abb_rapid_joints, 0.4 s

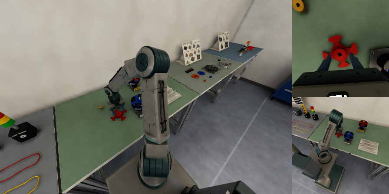R joints 40 29 47 119 -30 44 28, 487 -12 38, 0 1 -100, -5 -100 -1, 60. Torso joints 467. Base. Camera -11 100 634, 58 -44 -68, -60 -80 0
MoveAbsJ [40.2,28.8,46.7,119.0,-29.6,44.1,27.5], vmax, fine, tool0;
g_MoveTo 60.2;
Set_torso [467.2];
Set_base [0.0,0.0,0.0];

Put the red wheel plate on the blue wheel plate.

MoveAbsJ [37.8,30.9,44.3,119.4,-31.9,41.7,29.5], vmax, fine, tool0;
